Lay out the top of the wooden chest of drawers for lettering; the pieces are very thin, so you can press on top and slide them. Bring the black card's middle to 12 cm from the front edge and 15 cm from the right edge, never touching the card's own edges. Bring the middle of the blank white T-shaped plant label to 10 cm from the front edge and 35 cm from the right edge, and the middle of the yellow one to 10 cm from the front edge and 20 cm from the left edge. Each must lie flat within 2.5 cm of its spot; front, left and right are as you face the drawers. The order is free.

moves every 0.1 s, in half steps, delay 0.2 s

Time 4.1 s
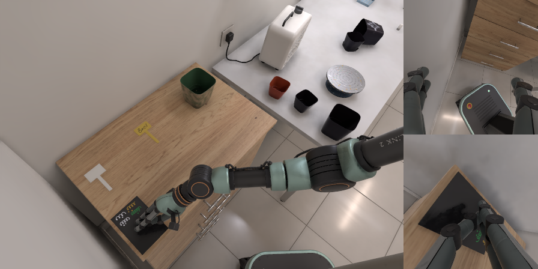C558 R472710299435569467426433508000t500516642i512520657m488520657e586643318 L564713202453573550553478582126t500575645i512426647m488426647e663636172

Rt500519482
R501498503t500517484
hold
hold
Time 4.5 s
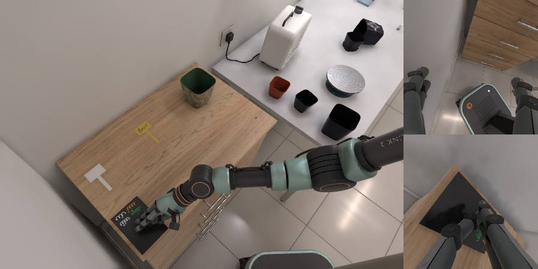C558 R473710299435569468426433508000t500516642i512520657m488520657e586643318 L564713202453573550553478582126t500575645i512426647m488426647e663636172

Rt500517484
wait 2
R504510497t500519482
R506520496
R505522498t500519483
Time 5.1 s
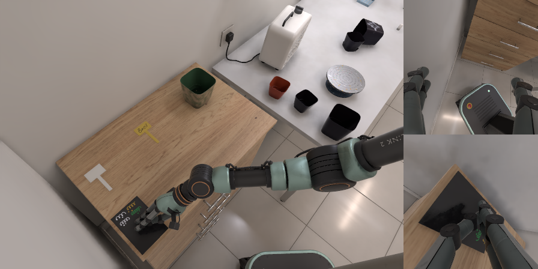C558 R473710299435569468426433508000t500516641i512520657m488520657e586643318 L564713202453573550553478582126t500575645i512426647m488426647e663636172

R503520499t500520483
R502516501t500519483
R502512501t500520481
Rt500520481m500493499
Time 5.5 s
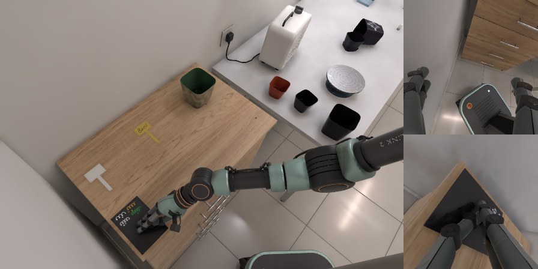C558 R473715299435568468426433508000t500516642i512520657m488520657e584643317 L564713202453573550553478582126t500575645i512426647m488426647e663636172

R502510501t500517484m500491499
Rt500517484i500494499m500489498
Rt500518483m500488498
Rm500486497
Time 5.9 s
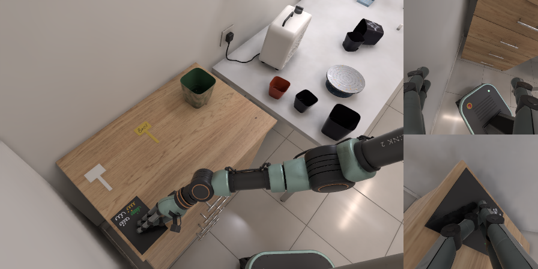C558 R473715299434568468427432508000t500517641i512520658m488521658e584642317 L565713202453573550553478582126t500575645i512426647m488426647e663636172

R504508502t500516485m500488498
R505506503
R507508504m500487498
R508508506
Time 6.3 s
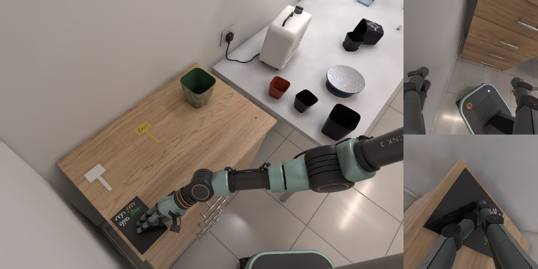C558 R473715299434568468427432508000t500517641i512520657m488521657e584642317 L564713202453573550553478582126t500575645i512426647m488426647e663636172

R508506506m500485497
R509506509m500483497
R513506513t500518484m500482496
R518508518m500480496
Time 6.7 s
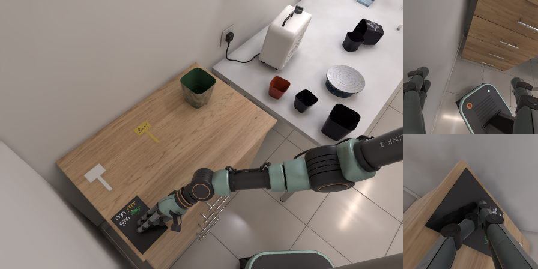C558 R473715299434568467427432508000t500518640i512520657m488521657e584643318 L564713202453573550553478582126t500575645i512426647m488426647e663636172

R521508521t500517485i500495499m500478496
R521508520500500496500t500517486m500476495
R515506514t500516486m500474494
Rm500471493
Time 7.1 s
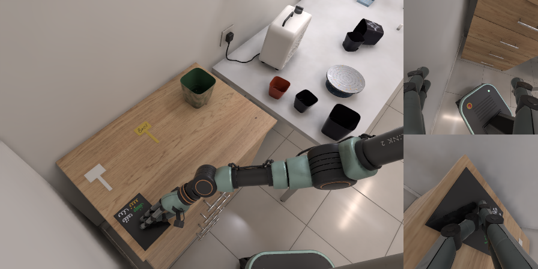C558 R476715303434568468427433508000t500518641i512520657m488521658e587644320 L564713202453573550553478582126t500575645i512426647m488426647e663636172

Rt500517485
Rm500472493
hold
R509510504m500471493
R512510508
R514510512
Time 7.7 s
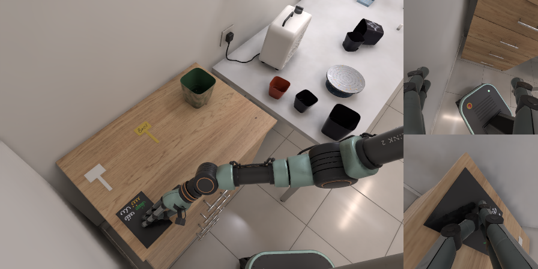C558 R476715303434568468426433508000t500518641i512520657m488519657e588644320 L564713202453573550553478582126t500575645i512426647m488426647e663636172

R517510515t500518484
R520510519t500517485
R522508522
R527508527t500518484i500495499m500472493
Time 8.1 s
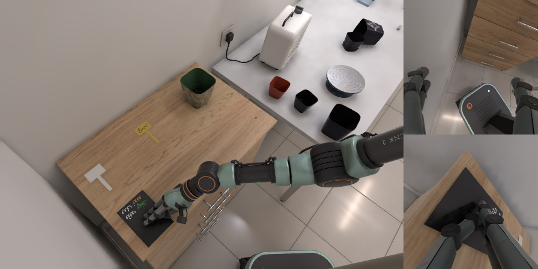C558 R478715305434568467427433508000t500517641i512520657m488519657e590645322 L564713202453573550553478582126t500575645i512426647m488426647e663636172

R530510533500500496500t500517485
R535510538t500518484m500473493
R538510541t500518483
R542510546t500518484m500474494
